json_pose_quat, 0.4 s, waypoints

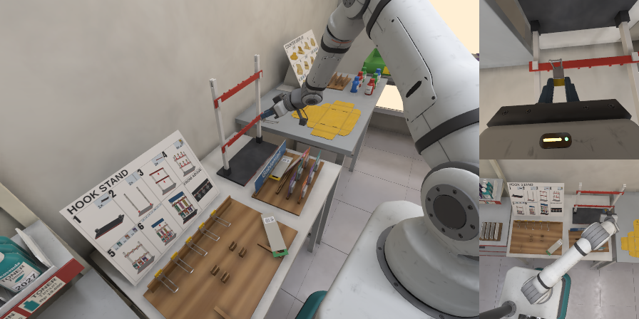R 675 -351 943, 81 11 -57, -14 99 0, 21. Base. Camera 155 319 1415, 56 -53 -64, -73 -68 -8
{"arm": {"position": [0.675, -0.351, 0.943], "rotation": [0.460, -0.060, 0.885, 0.032], "gripper": 0.021}, "base": [0.000, 0.000, 0.000]}

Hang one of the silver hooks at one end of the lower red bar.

{"arm": {"position": [0.716, -0.361, 0.937], "rotation": [0.461, -0.059, 0.885, 0.030], "gripper": 0.017}}
